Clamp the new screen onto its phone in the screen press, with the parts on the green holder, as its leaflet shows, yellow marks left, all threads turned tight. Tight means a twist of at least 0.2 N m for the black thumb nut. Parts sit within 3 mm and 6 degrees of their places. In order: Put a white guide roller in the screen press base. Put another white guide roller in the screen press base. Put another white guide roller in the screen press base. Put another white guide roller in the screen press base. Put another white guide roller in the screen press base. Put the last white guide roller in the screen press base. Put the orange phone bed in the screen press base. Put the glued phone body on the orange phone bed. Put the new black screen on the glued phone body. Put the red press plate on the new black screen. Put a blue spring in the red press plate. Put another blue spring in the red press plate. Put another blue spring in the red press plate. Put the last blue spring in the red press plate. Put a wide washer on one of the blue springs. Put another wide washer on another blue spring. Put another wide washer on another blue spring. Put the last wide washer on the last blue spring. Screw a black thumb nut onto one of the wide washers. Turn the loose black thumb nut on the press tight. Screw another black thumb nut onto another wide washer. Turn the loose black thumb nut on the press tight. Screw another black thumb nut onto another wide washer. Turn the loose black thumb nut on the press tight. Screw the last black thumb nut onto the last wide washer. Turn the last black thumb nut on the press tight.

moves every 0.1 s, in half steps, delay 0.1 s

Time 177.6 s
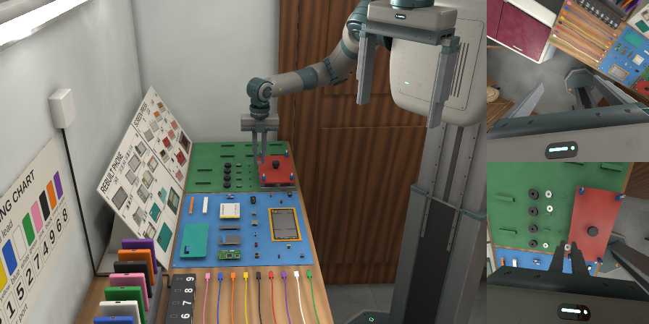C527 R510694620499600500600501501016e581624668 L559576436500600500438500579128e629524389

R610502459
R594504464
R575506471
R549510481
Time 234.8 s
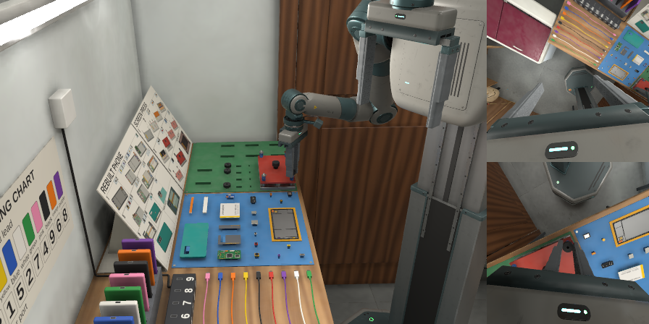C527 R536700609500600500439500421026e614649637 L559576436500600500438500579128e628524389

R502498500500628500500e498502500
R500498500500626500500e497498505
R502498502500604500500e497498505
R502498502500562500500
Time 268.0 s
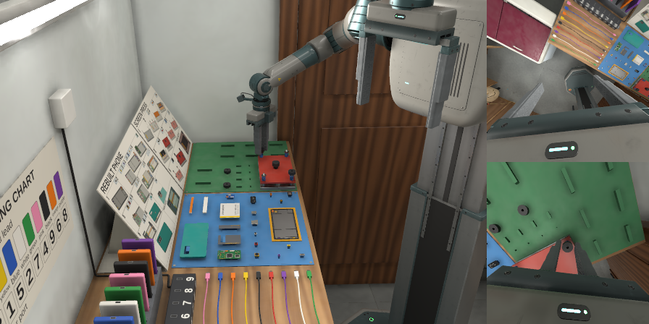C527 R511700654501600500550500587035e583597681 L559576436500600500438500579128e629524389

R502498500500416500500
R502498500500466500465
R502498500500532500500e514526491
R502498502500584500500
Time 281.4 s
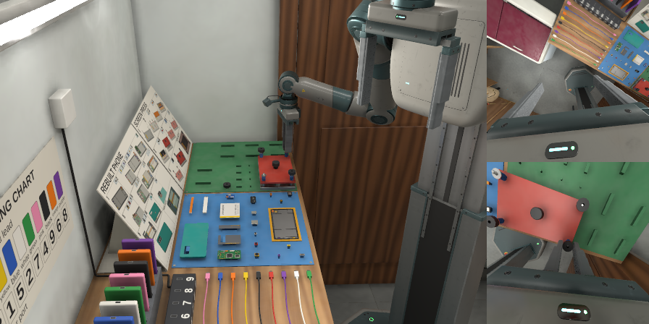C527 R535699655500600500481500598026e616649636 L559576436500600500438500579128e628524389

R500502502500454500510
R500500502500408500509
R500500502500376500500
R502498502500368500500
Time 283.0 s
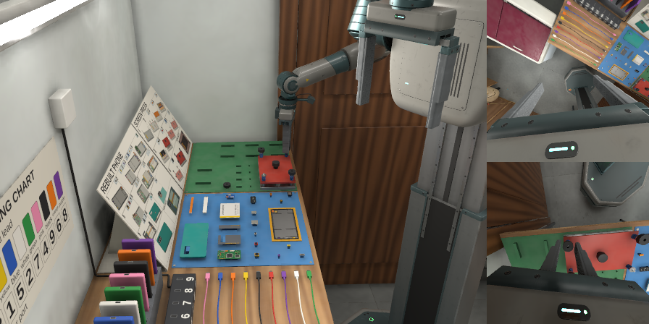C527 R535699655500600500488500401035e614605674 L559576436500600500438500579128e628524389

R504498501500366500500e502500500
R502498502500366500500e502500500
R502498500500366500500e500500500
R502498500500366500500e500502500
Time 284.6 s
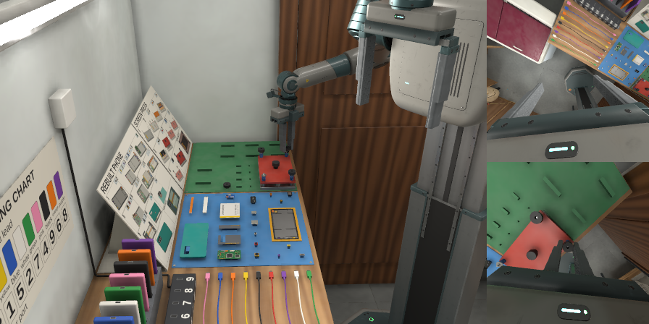C527 R535699655500600500585500552026e616609671 L559576436500600500438500579128e628524389

R502498500500634500500e519592432
R502498500500634502500
R502500500500634502500e508594420
R500500500500634502500
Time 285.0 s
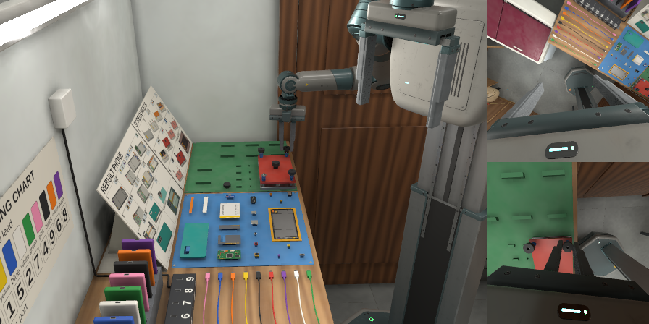C527 R535699655501600500596499472026e620626659 L559576436500600500438500579128e628524389

R500500500500634502500e493590415
R500500500500632502500
R500500500500632502500e477584407
R500500500500632502500
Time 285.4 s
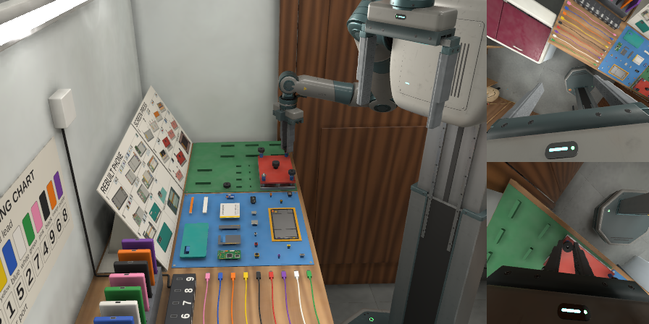C527 R535699655501600500544500410026e619641645 L559576436500600500438500579128e628524389

R500500500500630502500
R500500502500626502500e469550435
R500500502500622502500e483524469
R498500502500622500500e494508491
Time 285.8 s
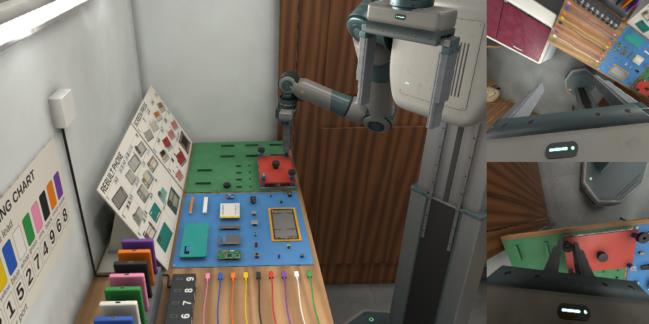C527 R536699654500600500466500406026e613654630 L559576436500600500438500579128e628524389

R498500502500622500500e497502497
R501500504500622500500e494504493
R501500504502622500500e500502498
R501500504502622500500e500500500
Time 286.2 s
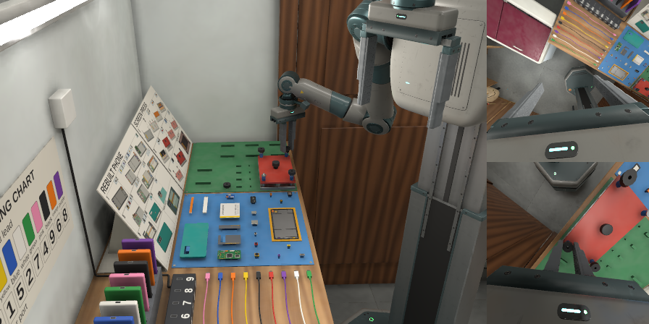C527 R535699654500600499411500455026e612655628 L560576436500600500438500579128e629524389

R501500504502620500500e500502498
R501500504500620500500e500500502
R501500504500622500500e500500502
R503500503502622500500e498502498
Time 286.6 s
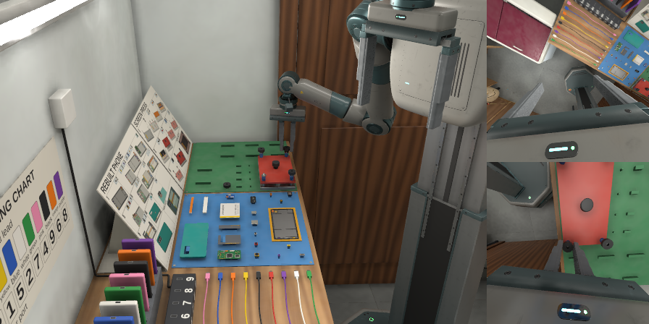C527 R535699654500600499404500529026e612655627 L559576436500600500438500579128e629524389

R503500503502622500500e500498502
R503500503500622500500e495504495
R503500503500620500500
R503500503500594500500
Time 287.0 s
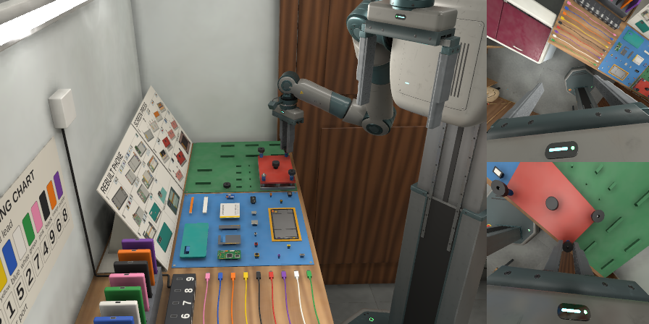C527 R535699654500600500451500587026e612655627 L559576436500600500438500579128e629524389

R505500503500554498500
hold
hold
hold
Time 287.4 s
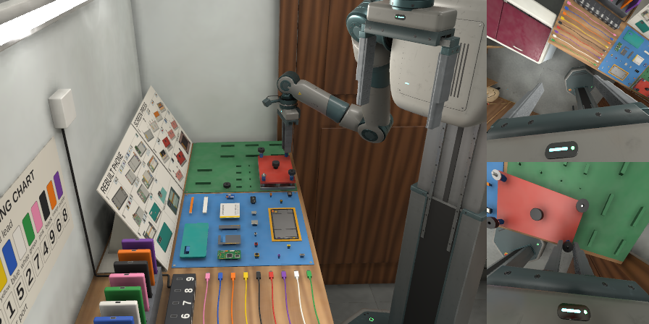C527 R535699655500600500482500598026e608659621 L559576436500600500438500579128e629524389

R503500503500454500510
R503500503502408500509
R502498502500374500500
R502498500500366500500
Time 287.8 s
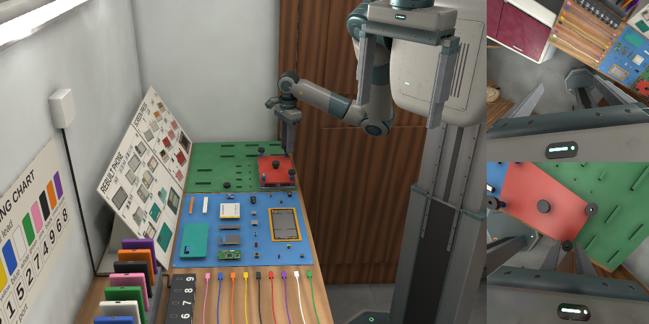C527 R535699655500600501450500587035e611656627 L559576436500600500439500579128e628524389

R502498500498364500500
R502498498498364500500
R500498498498366500500
R502498498498366502500
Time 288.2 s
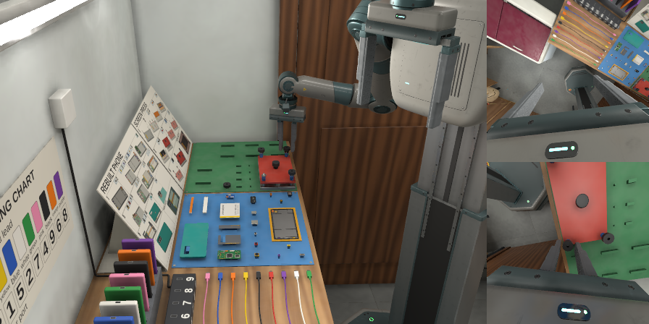C527 R535699655501600501401501511035e619638648 L559576436500600500438500579128e628524389

R502498500498366502500
R502498500498366500500
R502498500498366500500
R502498500498366500500
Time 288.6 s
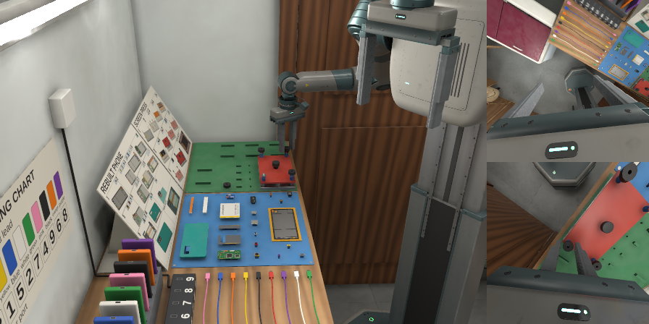C527 R535699655500600501419501442035e620626659 L559576436500600500438500579128e628524389

R502498500498366500500e479414560
R502498500498366500500
R502498500498368500500e474434541
R504498499498368500500e483460524
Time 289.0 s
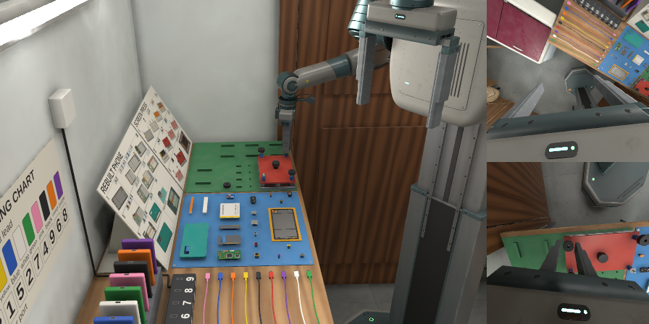C527 R535699655500600501489501401035e616610671 L559576436500600500438500579128e628524389

R502498500498368500500e494486508
R504498499500366500500e498496502
R504498499500366500500e500500500
R504498499500366500500e500502500
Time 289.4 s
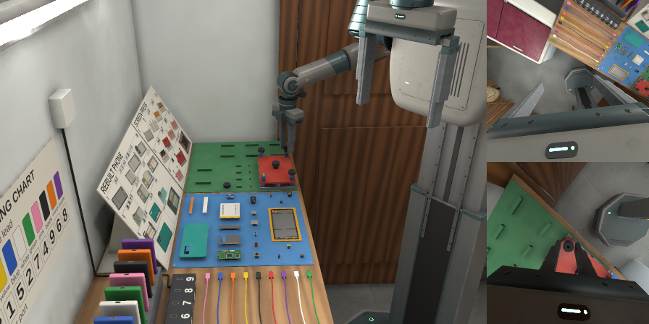C527 R535699655500600500566500425035e614605674 L559576436500600500438500579128e628524389

R502498500500366500500e500502500
R502498502500366500500e500500500
R502498502500366500500e500500500
R502498502500374500500e500500500
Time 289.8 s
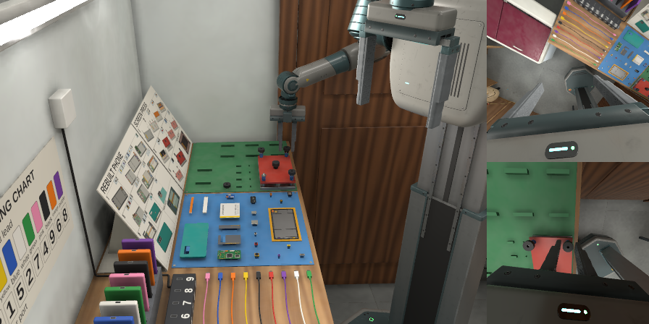C527 R535699655500600500600500499035e614605674 L559576436500600500438500579128e628524389

R502498500500414500500e500502500
R502498500500464500486
R502500500500534500500
R502500500500588500500
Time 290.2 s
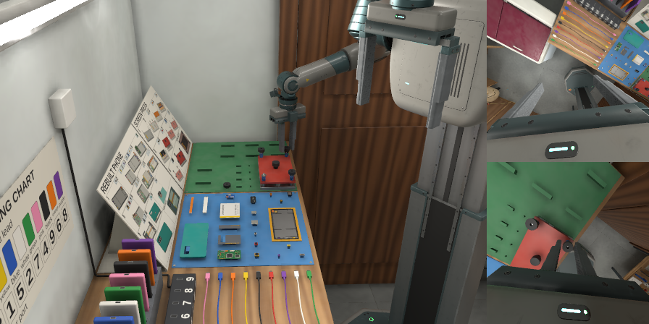C527 R535699655500600500590500543026e614605674 L559576436500600500438500579128e628524389

R502500500500622500500e530584444
R502500500500632500500
R502500500500636500500e523596429
R502500500500636502500
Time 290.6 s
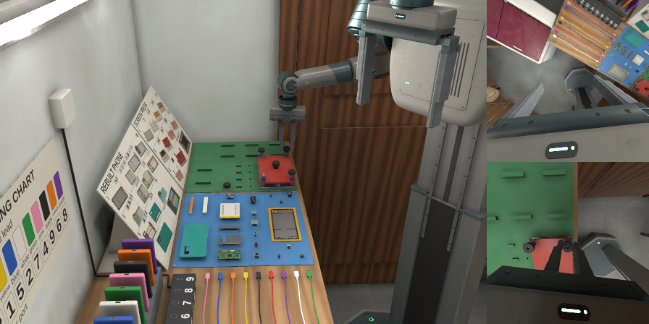C527 R535699655501600500596499473026e618617666 L559576436500600500438500579128e628524389

R500500500500634502500e510594420
R500500500500634502500
R500500500500634502500e493590413
R500500500500636502500
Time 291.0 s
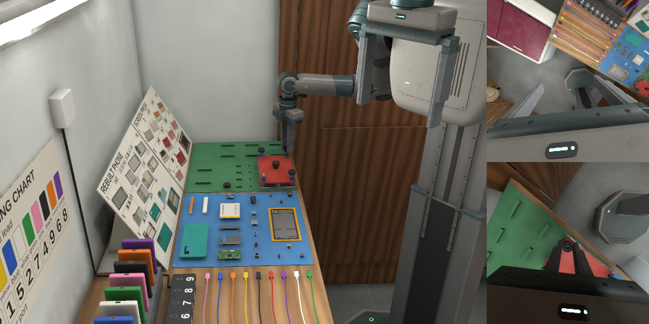C527 R535699655501600500545500410026e620634652 L559576436500600500438500579128e628524389

R500500502500636502500e477586407
R498500502500634502500
R500500502500630502500
R500500502500626502500e471548435
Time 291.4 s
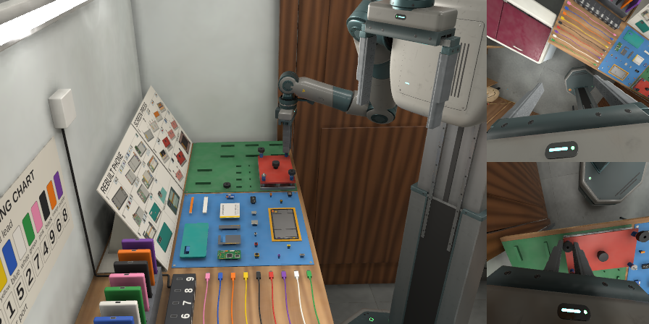C527 R535699654500600500464500407026e616649636 L559576436500600500438500579128e628524389

R500500502500624500500e481528461
R500500502500622500500e491510488
R501500504500622500500e497502497
R501500504502622500500e497502497
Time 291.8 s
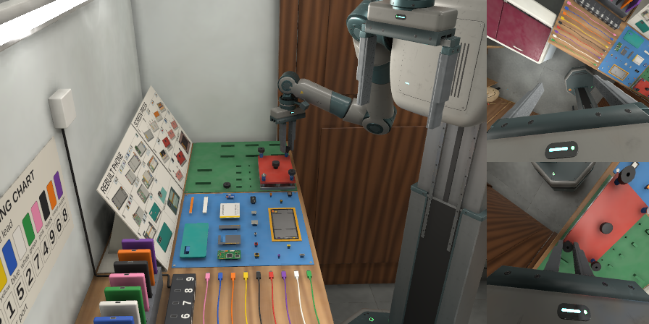C527 R535699654500600499409500458026e612655628 L559576436500600500438500579128e628524389

R501500504502622500500e495504495
R501500504502622500500e498502498
R501500504500622500500e498500500
R503500503500622500500e501496506
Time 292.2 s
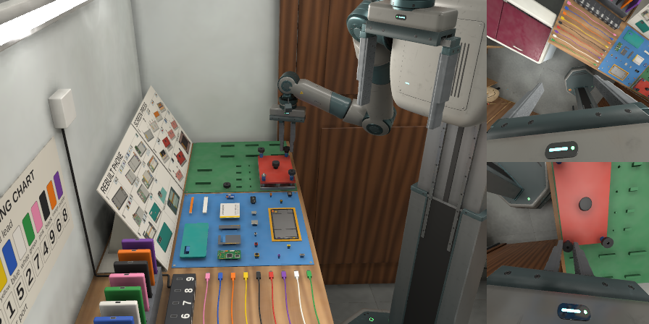C527 R535699654500600500405500533026e612655627 L559576436500600500438500579128e629524389

R503500503500622500500e498502498
R503500503500622500500e494508491
R503500503500618500500e479522470
R503500503500588500500
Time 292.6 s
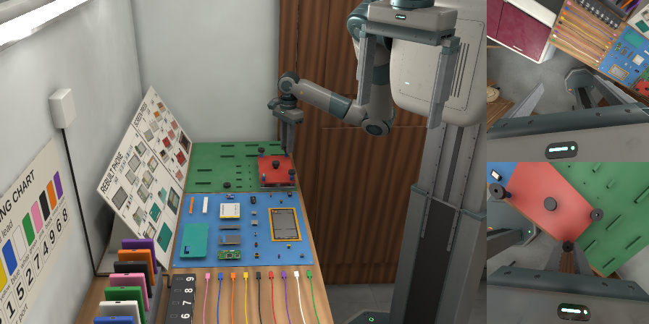C527 R535699654500600500454500589026e612656627 L559576436500600500438500579128e629524389

hold
hold
hold
hold
